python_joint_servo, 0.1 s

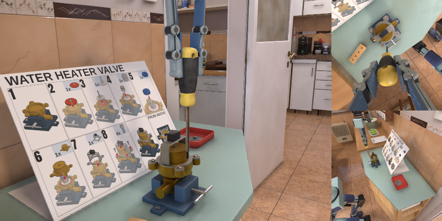R joints -16 15 20 81 -5 84 66, 432 252 1120, 0 0 -100, -50 -87 -1, 31. Torso joints 284. Base. Camera 239 718 1157, 44 -87 -23, -90 -44 -3
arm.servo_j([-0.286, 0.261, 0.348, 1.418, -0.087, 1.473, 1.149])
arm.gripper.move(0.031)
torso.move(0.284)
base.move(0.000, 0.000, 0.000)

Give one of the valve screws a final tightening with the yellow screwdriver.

arm.servo_j([-0.214, 0.224, 0.400, 1.469, -0.084, 1.463, 0.644])
arm.gripper.move(0.022)
